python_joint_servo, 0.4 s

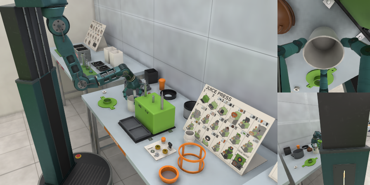R joints -37 6 97 13 -65 160, 385 261 78, 0 0 -100, -56 -83 0, 82, tips 0 -50 152, 43 25 152, -42 24 152. Torso joints 706. Base. Camera 796 -1073 860, -24 85 -46, 97 26 -2
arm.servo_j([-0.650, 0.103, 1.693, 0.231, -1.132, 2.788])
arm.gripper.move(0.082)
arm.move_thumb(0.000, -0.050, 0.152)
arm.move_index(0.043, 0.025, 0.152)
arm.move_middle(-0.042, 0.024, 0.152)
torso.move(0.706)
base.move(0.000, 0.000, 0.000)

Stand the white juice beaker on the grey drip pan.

arm.servo_j([-0.652, 0.121, 1.763, 0.222, -1.216, 2.812])
arm.gripper.move(0.067)
arm.move_thumb(0.000, -0.042, 0.151)
arm.move_index(0.032, 0.018, 0.150)
arm.move_middle(-0.031, 0.018, 0.150)
